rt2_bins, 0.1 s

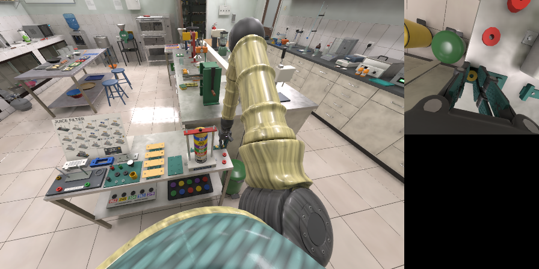R 528 -624 26, -1 1 -100, 51 86 1, 19. Base. Head -41 44. Camera 112 -55 803, 55 -47 -70, -65 -76 0

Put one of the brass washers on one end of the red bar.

0 128 128 130 128 128 128 255 128 128 128 128 128
